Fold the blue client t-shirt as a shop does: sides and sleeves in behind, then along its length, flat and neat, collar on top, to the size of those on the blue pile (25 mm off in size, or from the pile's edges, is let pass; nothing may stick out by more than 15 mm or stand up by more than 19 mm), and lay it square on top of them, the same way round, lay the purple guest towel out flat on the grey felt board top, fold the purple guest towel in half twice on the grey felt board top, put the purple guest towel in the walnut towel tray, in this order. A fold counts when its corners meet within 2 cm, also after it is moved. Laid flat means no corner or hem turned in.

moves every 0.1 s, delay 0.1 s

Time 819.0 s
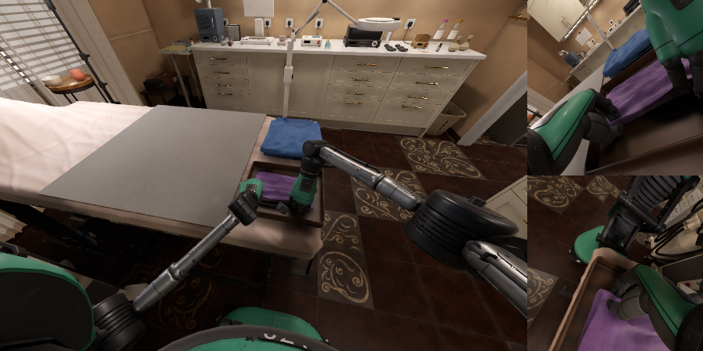C546 R536635343509597521462523410010t516535624i521560626m504560626r487558622l473559609e574566284 L493636352502595530491530405010t515465624i521440626m504439625r487442622l472440609e429604254 E510542

R500500498495500502500t499496500i500503499m500503499r500503500l500505500 L500499499495499501500t500503500i500498500m500499500r500498500l501498500
R499500499495500502500t499492500i500505500m500505500r500504500l500507500 L500500500495500500500t500506499i500494499m500495499r500495500l501495500
R499500500496500502500t500495500i500501500m500501500r500501500l500503500 L500500500495500500500t500502500i500496500m500497500r500498500l500498500
R500499500496500501500t500491500i500504500m500504500r500505500l500505500 L500499500495500500500t500504500i500492500m500493500r500495500l500495500
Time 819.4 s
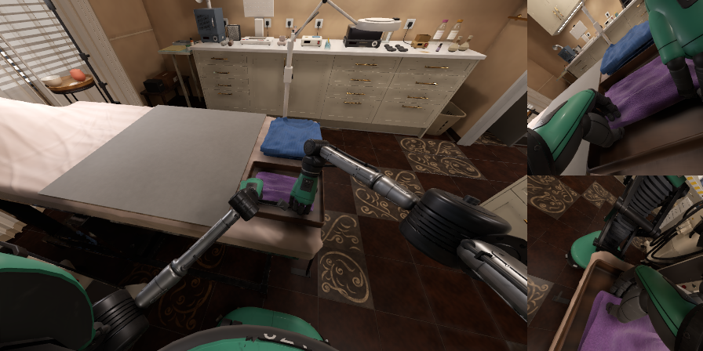C546 R536635342506599515461516409020t514529624i521564625m504565625r487565621l473566609e571566285 L493635352502597523491523403020t515471625i521436625m504436625r487436622l473434609e430604256 E510542

R500498500496500501500t500493500m500502500r500503500 L501497500496500501500i500493500l500496500
R500493501t501493500i500503500m500503500r500503500l500503500 L500492501497500501500t500503500i500494500m499495500r500497500
R500487501 L500487501497500500500m499497500
R500482500 L500482501t500501500i500500501m500499501
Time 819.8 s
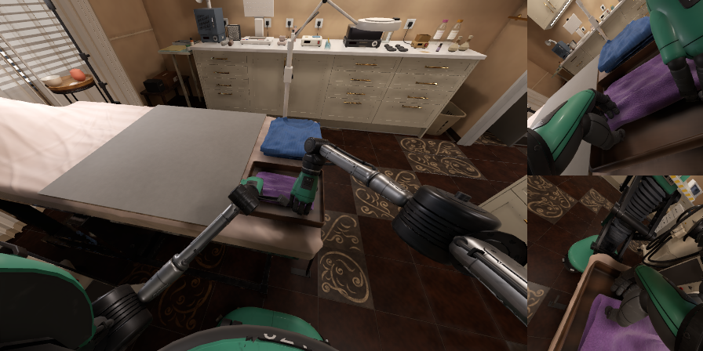C546 R536633341504599510461511409031t514522624i521568625m504568625r487569621l473571609e569565286 L493634351501598517491517402031t515475624i521428625m504429625r487431622l473429609e431604258 E510542

R500481500t500502500 L501481500498500500500i500503501m500502501
R500481500t500504500 L501481500
R500483500 L500482500499500500500m500502500
R500489500 L500488500
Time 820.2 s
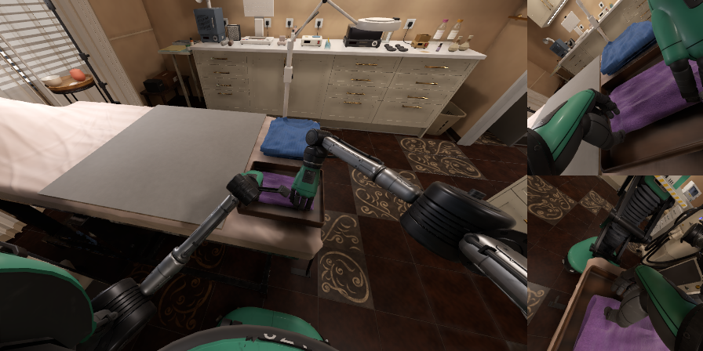C546 R536626341504599510461511409032t515522624i521569625m504569625r487569622l473571609e572563286 L493627351501599515491515401031t515476624i521430626m504430626r487431622l473429609e432603261 E510542

Rt500501500
hold
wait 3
R499500500
hold
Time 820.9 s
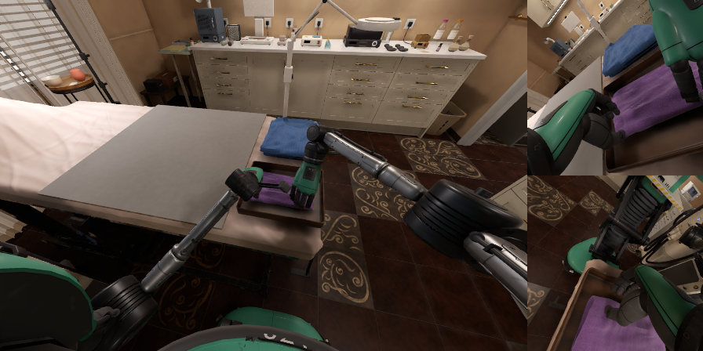C546 R536623341504599510461511409030t515524624i521569625m504569625r487569622l473571609e573562286 L493624351501599514491514401030t515476624i521430626m504430626r487431622l473429609e432603262 E510542

hold
hold
R500496501501501500500 L500496501
R500492501503502499500 L500492502501501500500
R500486502506503497500e514494499 L499487504
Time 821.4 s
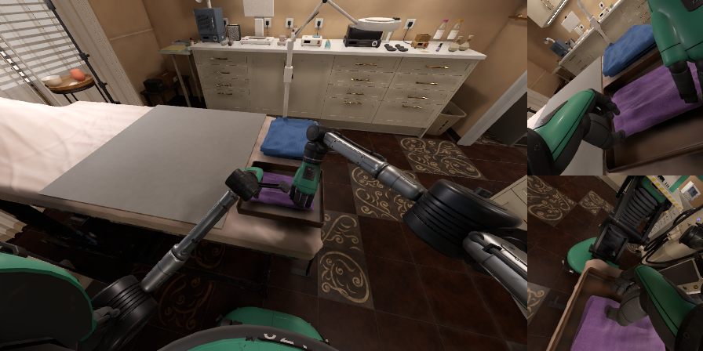C546 R536623342504599510460511409030t515524624i521569625m504569625r487569622l473571609e573562286 L493623351501599514491514401030t515476624i521430626m504430626r487431622l473429609e433603262 E510542

R501482503507504496500 L499484505502502500500
R501478505509506495500 L499480506502502500500
R501476505510506495500 L499478507503503500500
R501476505509506495500 L499479507503502499500
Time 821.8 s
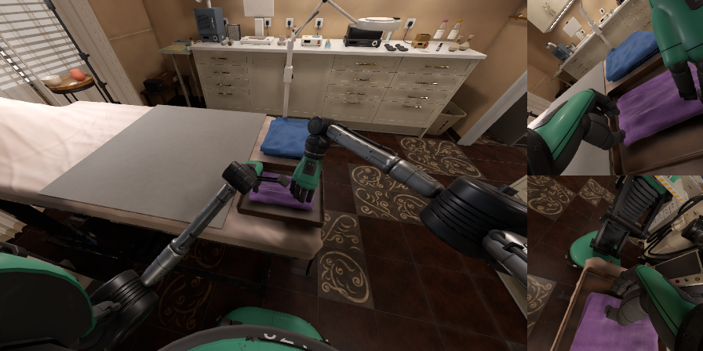C546 R536616343511597520456522413030t515524624i521569625m504569625r487569622l473571609e579559285 L493617353501599517488517402030t515476624i521430626m504430626r487431622l473429609e432602264 E510542

R501479504508505496500 L498481506502502499500
R500484503506504497500 L498486504502502500500
R500490502505502498500 L499490503e496497506
R500494501
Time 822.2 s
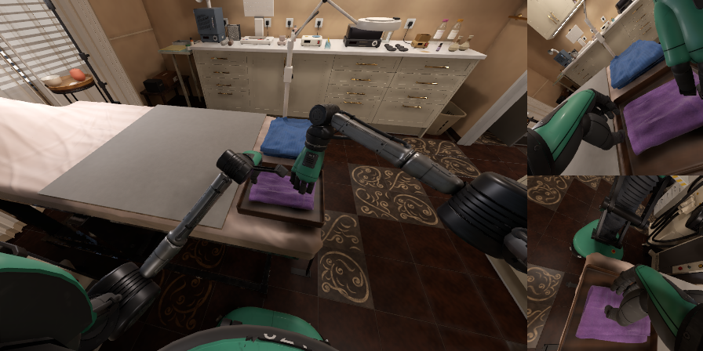C546 R537607345518594530452535420030t515524624i521569625m504569625r487569622l473571609e583557285 L492609356503598520486520403030t515476624i521430626m504430626r487431622l473429609e432601267 E510542

hold
R500499500
hold
R500500500
L500500502500502500500
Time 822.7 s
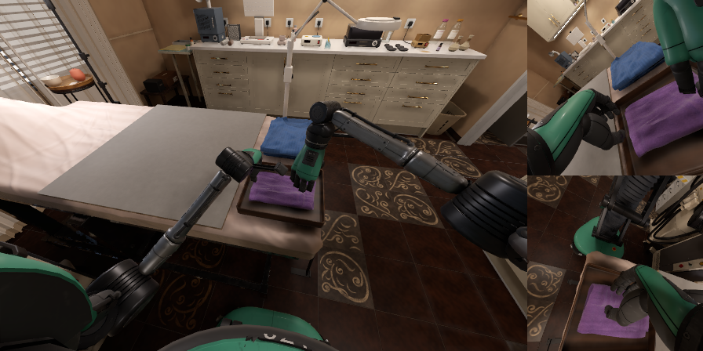C546 R537605346519593532451537421030t515524624i521569625m504569625r487569622l473571609e584556285 L492608356503598521485521403030t515476624i521430626m504430626r487431622l473429609e431600268 E510542

L500500505501505499500
R500500500500501500500 L500500509501509499500
L499502511501511499500
L499502514501514499500
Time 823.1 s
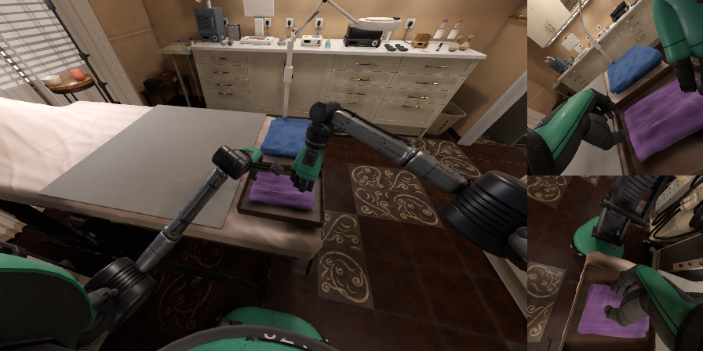C546 R537605346519593532451537421030t515524624i521569625m504569625r487569622l473571609e584556285 L493608359505598521476522405030t515476624i521430626m504430626r487431622l473429609e430600269 E510542

L499502516502516498500
L499502518502516498500
L499503518501516498500
L499502517501516498500
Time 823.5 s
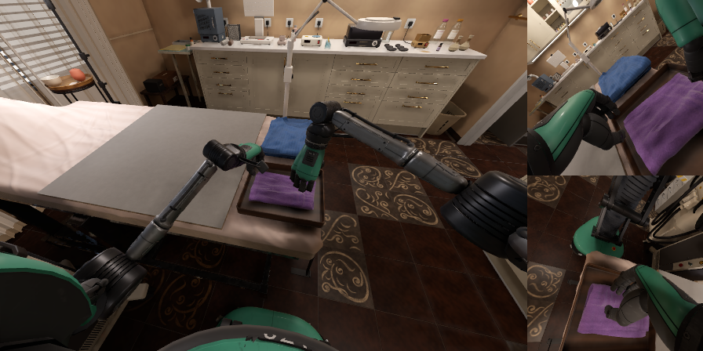C546 R537606346520593532451537421030t515524624i521569625m504569625r487569622l473571609e584556285 L493609366512597521457524413030t515476624i521430626m504430626r487431622l473429609e425596273 E510542

L499502517502516498500
L499502517502517498500
L499503517502517498500
L499502517502516498500
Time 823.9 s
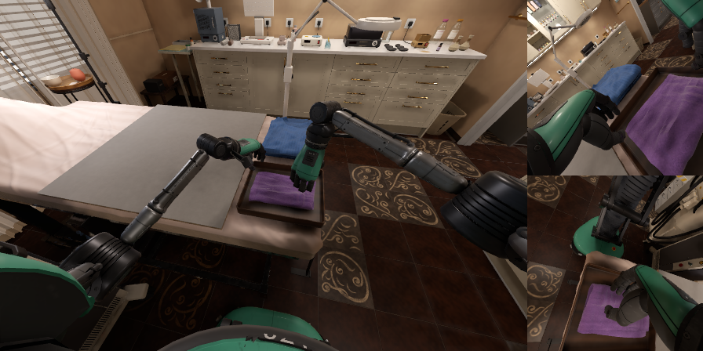C546 R537606346520593532451537421030t515524624i521569625m504569625r487569622l473571609e584556285 L493610373519596520438527427030t515476624i521430626m504430626r487431622l473429609e421591279 E510542

L499502517502516498500
L500502517502516499500
L500502518502517499500
L499502518501517498500
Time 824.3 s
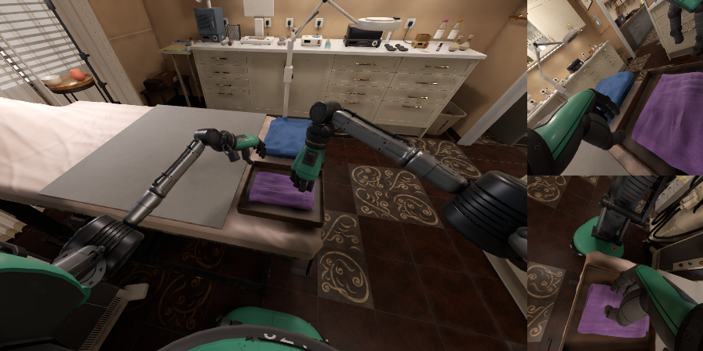C546 R537606346520593532451537421030t515524624i521569625m504569625r487569622l473571609e584556285 L493612380525595517423530444030t515476624i521430626m504430626r487431622l473429609e422586286 E510542

L499502517501516498500
L500502515502514498500
L500501514502513499500
L499501511502510500500
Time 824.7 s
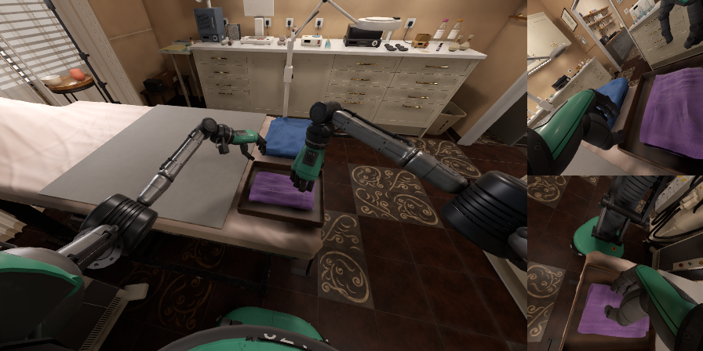C546 R537606346520593532451537421030t515524624i521569625m504569625r487569622l473571609e584556284 L493613387531594512414533462030t515476624i521430626m504430626r487431622l473429609e429580295 E510542

L500500507501507500500
L500500503
hold
hold
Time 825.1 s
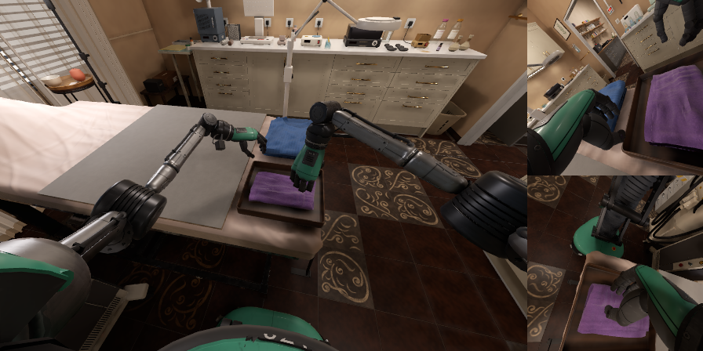C546 R537606346520593532451537421030t515524624i521569625m504569625r487569622l473571609e584556285 L493613390532594511411534470030t515476624i521430626m504430626r487431622l473429609e434575300 E510542

hold
L501502497
L502504493500500501500
L502506488499500503500
L503507484499500504500
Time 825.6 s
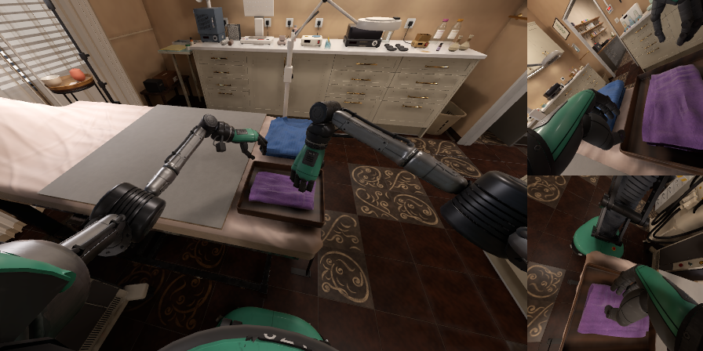C546 R537606346520593532451537421030t515524624i521569625m504569625r487569622l473571609e584556285 L493614388531595511410533470030t515476624i521430626m504430626r487431622l473429609e433576299 E510542

L504508481498500504500
L505510478498500504500
L505511478498500505500
L505511478498500506500
